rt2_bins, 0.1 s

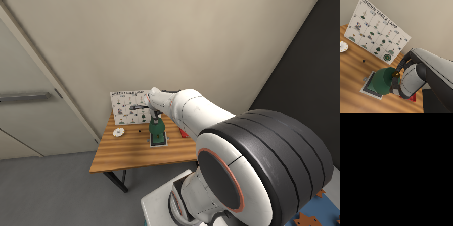R 524 -68 243, -2 -1 -100, 90 -43 -1, 10, tips 24 43 155, 25 85 157, 9 64 89, -14 61 79, -31 59 72. Camera 13 115 797, 64 -36 -68, -49 -87 0

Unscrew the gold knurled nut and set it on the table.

0 129 128 128 127 127 141 255 128 128 128 128 128 128 128 128 128 128 128 128 128 128 128
